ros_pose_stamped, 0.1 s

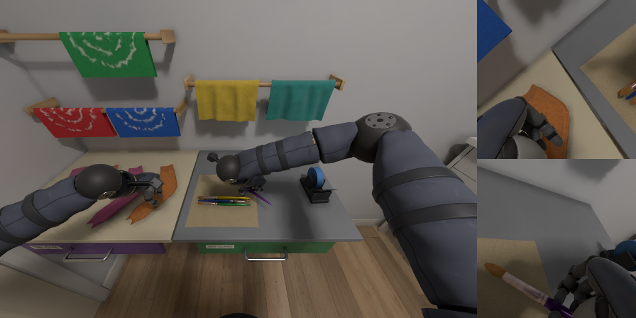R 526 -40 840, 0 0 -100, 72 -69 0, 2, tips 18 34 106, 19 58 108, 7 44 65, -10 42 57, -22 41 52. L 467 271 878, 0 0 -100, -100 0 0, 7, tips 15 -31 124, 15 -63 126, 6 -43 74, -10 -40 66, -21 -39 59. Base. Head 0 39. Camera 136 0 1316, 78 0 -63, 0 -100 0
right_pose: {position: {x: 0.5264, y: -0.0395, z: 0.8401}, orientation: {x: -0.921, y: -0.391, z: 0.002, w: 0.001}}
right_gripper: {position: 0.0020}
right_thumb: {thumb_x: 0.0176, thumb_y: 0.0338, thumb_z: 0.1061}
right_index: {index_x: 0.0189, index_y: 0.0576, index_z: 0.1079}
right_middle: {middle_x: 0.0066, middle_y: 0.0441, middle_z: 0.0647}
right_ring: {ring_x: -0.0104, ring_y: 0.0417, ring_z: 0.0574}
right_little: {little_x: -0.0217, little_y: 0.0408, little_z: 0.0523}
left_pose: {position: {x: 0.4669, y: 0.2711, z: 0.8780}, orientation: {x: -0.706, y: 0.708, z: 0.000, w: 0.001}}
left_gripper: {position: 0.0068}
left_thumb: {thumb_x: 0.0150, thumb_y: -0.0312, thumb_z: 0.1243}
left_index: {index_x: 0.0152, index_y: -0.0625, index_z: 0.1258}
left_middle: {middle_x: 0.0058, middle_y: -0.0434, middle_z: 0.0744}
left_ring: {ring_x: -0.0097, ring_y: -0.0400, ring_z: 0.0658}
left_little: {little_x: -0.0214, little_y: -0.0389, little_z: 0.0594}
base: {forward: 0.0000, left: 0.0000, turn_left: 0.000}
head: {pan: -0.001, tilt: 0.681}

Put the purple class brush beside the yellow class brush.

right_pose: {position: {x: 0.5267, y: -0.0244, z: 0.8399}, orientation: {x: -0.891, y: -0.454, z: -0.001, w: -0.001}}
right_gripper: {position: 0.0004}
right_thumb: {thumb_x: 0.0184, thumb_y: 0.0360, thumb_z: 0.1044}
right_index: {index_x: 0.0194, index_y: 0.0537, index_z: 0.1061}
right_middle: {middle_x: 0.0066, middle_y: 0.0441, middle_z: 0.0646}
right_ring: {ring_x: -0.0105, ring_y: 0.0419, ring_z: 0.0571}
right_little: {little_x: -0.0214, little_y: 0.0408, little_z: 0.0523}
left_pose: {position: {x: 0.4670, y: 0.2710, z: 0.8780}, orientation: {x: -0.707, y: 0.708, z: 0.000, w: 0.001}}
left_gripper: {position: 0.0067}
left_thumb: {thumb_x: 0.0150, thumb_y: -0.0305, thumb_z: 0.1242}
left_index: {index_x: 0.0150, index_y: -0.0626, index_z: 0.1258}
left_middle: {middle_x: 0.0057, middle_y: -0.0432, middle_z: 0.0743}
left_ring: {ring_x: -0.0098, ring_y: -0.0402, ring_z: 0.0654}
left_little: {little_x: -0.0210, little_y: -0.0392, little_z: 0.0595}
base: {forward: -0.0001, left: 0.0000, turn_left: 0.000}
